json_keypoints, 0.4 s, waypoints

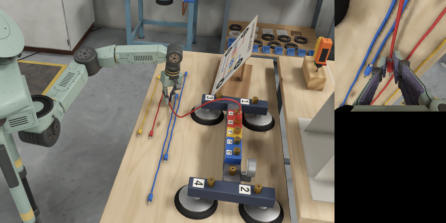R 801 131 29, -5 10 -99, -100 8 6, 13. Base. Camera 208 -1067 1023, 34 70 -62, 90 -43 1
{"arm": {"points": [806.5, 119.5, 148.4, 817.5, 129.9, 28.2, 784.2, 132.4, 30.1]}, "base": [0.0, 0.0, 0.000]}

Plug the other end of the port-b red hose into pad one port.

{"arm": {"points": [795.1, 139.3, 274.4, 826.0, 113.6, 160.9, 806.4, 111.4, 157.8]}}
